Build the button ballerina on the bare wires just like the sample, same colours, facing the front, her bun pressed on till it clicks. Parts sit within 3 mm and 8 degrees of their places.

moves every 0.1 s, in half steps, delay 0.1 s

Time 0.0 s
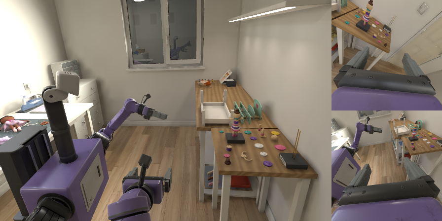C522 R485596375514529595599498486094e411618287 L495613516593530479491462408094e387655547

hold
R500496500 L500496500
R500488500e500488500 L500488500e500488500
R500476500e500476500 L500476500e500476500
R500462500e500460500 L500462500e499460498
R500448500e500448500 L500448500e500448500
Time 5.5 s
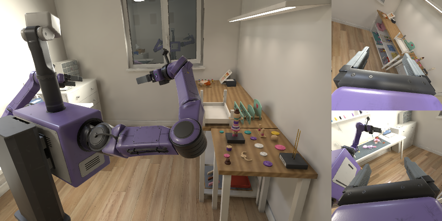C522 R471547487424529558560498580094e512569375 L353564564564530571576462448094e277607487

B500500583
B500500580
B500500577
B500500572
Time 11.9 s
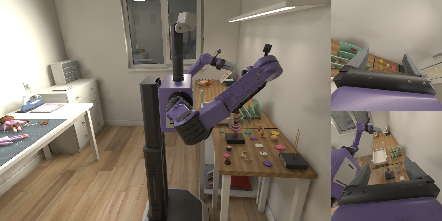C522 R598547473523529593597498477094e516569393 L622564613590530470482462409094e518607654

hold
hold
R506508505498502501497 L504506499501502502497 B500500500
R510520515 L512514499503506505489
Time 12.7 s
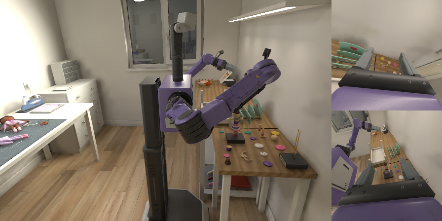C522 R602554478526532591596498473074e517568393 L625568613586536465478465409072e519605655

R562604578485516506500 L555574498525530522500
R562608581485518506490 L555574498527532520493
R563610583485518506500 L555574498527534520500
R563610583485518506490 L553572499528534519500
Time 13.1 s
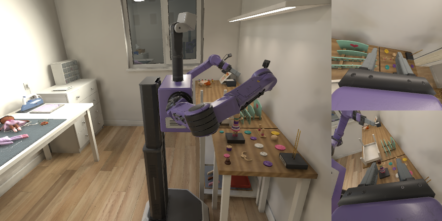C522 R611570491532540586594498465053e525564395 L634580612575551458467474409053e524598657

R564608580485518506500 L553572499530534518500
R564608580486518508492 L552572500529534516500
R564608580486518508500 L552570500530534515500
R564610580486518508500 L551570503529534514497
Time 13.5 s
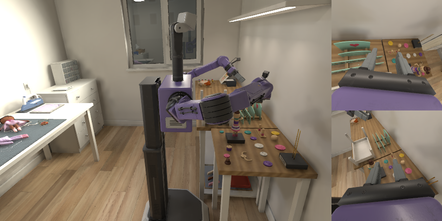C522 R621587503538548579590499457035e538557401 L642591612561565454452484414053e533589659

R564608580486518508500 L551566503530534511500
R564610580484518509500 L551566503529534509500
R564608580484518509500 L546560502527534508500
R564608580484520509497 L540554501526530506500
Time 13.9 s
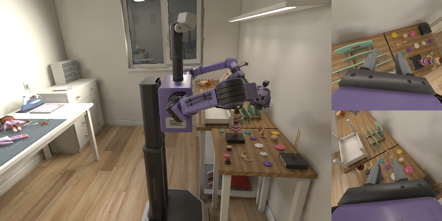C522 R631604516542556571586500449035e553549414 L650602613548576455437493422050e543580657

R564608580486520508500 L531540503520522503500
R564608580487520509500 L521528502514516502500
R564606580487518509500 L511516502
R564606580487518509500
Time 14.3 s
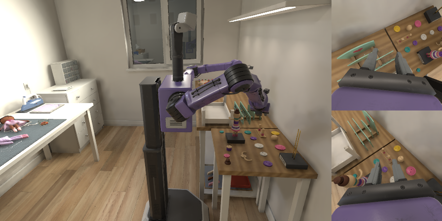C522 R641621529546563562581500441032e567542438 L655608613540581458428499431050e552574655

R564606580487518509500
R561606579487518509500
R556596576490518510500
R550584568491516509500
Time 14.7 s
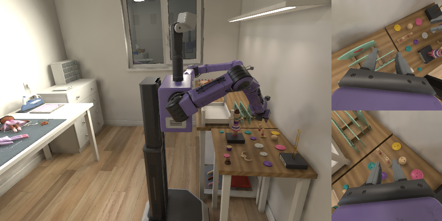C522 R651638541547570553575500434032e576548462 L656609613539582458427500431050e553574654

R538564551493512507500
R528544536495508503500
R517524520497506502500
L499498498
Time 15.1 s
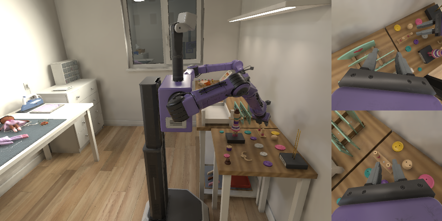C522 R657648549547574548571500429032e580559475 L656609613539582458427500431050e553574654

hold
R500500500
hold
hold
R504516502
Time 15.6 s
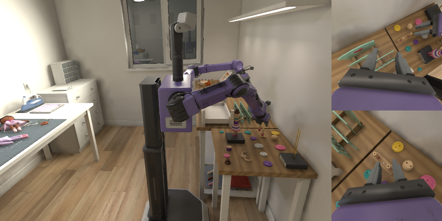C522 R657649550548574547570500428032e580561478 L656609613540582458427500431050e553574654

R506532505
R509548506
R509552506
R507544503
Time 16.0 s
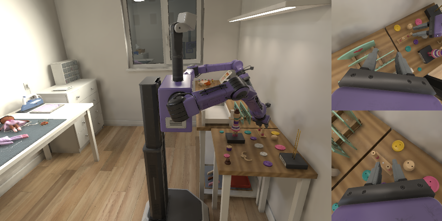C522 R658654551548575547570500429032e581564478 L656609613540582458427500431050e553574654

R503530500
R500516500
hold
hold
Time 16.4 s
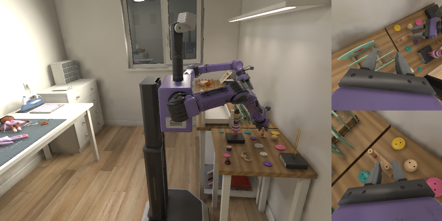C522 R659659551548574547570500428032e582570479 L656609613540582458427500431050e553574654

R500500500500500500468
hold
hold
hold
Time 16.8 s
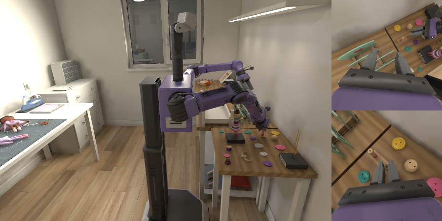C522 R659659551548574547570500428014e581570480 L656609613540582458427500431050e553574654

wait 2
R499494498
R499486498
R499470498
R498456494
R501440480500496500500
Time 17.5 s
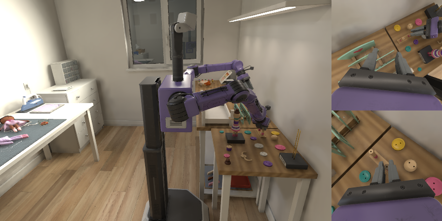C522 R659657551548574547570500428014e581568479 L656609613539582458427500431050e553574654

R498432460500492500500
R498426431500488500500
R495426406500484500500
R493426385500480500500
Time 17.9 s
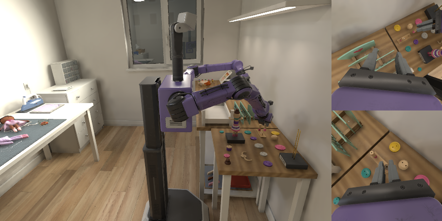C522 R659646544546574548572500431014e581562472 L656609613539582458427500431050e553574654

R492426374502476499500e480490343
R493426368502476499500e471504344
R493428365501476502500e462510356
R492428364501476502500e457516369
